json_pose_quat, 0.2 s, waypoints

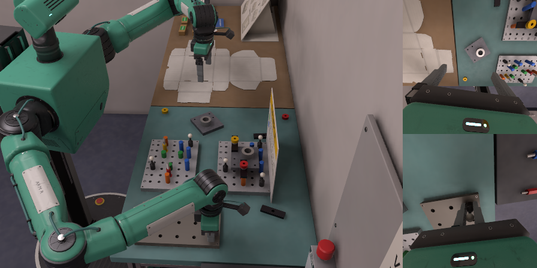R 622 -275 894, 0 0 -100, 18 -98 0, 16. L 471 282 1089, 0 0 -100, 0 -100 0, 110. Camera 790 -939 1886, -20 72 -66, 97 24 -3
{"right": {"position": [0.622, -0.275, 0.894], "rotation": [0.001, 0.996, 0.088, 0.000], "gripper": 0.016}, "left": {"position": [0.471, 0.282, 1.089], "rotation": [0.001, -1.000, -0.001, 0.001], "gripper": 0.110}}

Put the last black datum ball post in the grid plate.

{"right": {"position": [0.621, -0.273, 0.908], "gripper": 0.000}}
